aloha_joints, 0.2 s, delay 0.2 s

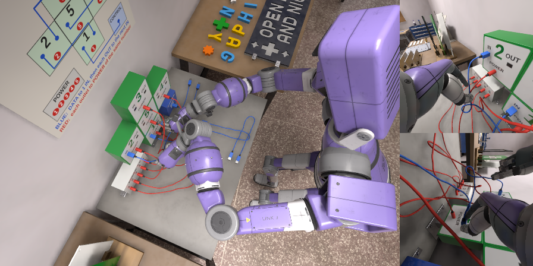R joints 62 25 -47 86 36 -31 -56, 656 -48 123, 81 -8 -57, 15 99 8, 3, tips 14 34 124, 17 58 126, 7 45 62, -11 43 55. L joints 98 25 -83 94 31 -104 140, 611 112 200, 42 -11 -90, -33 -94 -4, 12, tips 15 -27 124, 15 -66 125, 6 -43 74, -10 -40 66. Torso joints 443. Base. Camera 406 318 1094, 9 -35 -93, -97 -23 -1
[1.718, 0.431, -1.449, 1.633, 0.539, -1.822, 2.449, 0.13, 0.015, -0.027, 0.124, 0.015, -0.066, 0.125, 0.006, -0.043, 0.074, -0.010, -0.040, 0.066, 1.081, 0.436, -0.817, 1.499, 0.626, -0.545, -0.978, 0.03, 0.014, 0.034, 0.124, 0.017, 0.058, 0.126, 0.007, 0.045, 0.062, -0.011, 0.043, 0.055, 0.443, 0.000, 0.000, 0.000]

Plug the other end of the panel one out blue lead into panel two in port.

[1.718, 0.432, -1.449, 1.633, 0.539, -1.822, 2.449, 0.13, 0.015, -0.027, 0.124, 0.015, -0.066, 0.125, 0.006, -0.043, 0.074, -0.010, -0.040, 0.066, 1.107, 0.474, -0.861, 1.448, 0.808, -0.401, -1.045, 0.00, 0.016, 0.050, 0.119, 0.019, 0.043, 0.120, 0.007, 0.045, 0.062, -0.011, 0.043, 0.056, 0.443, 0.000, 0.000, 0.000]
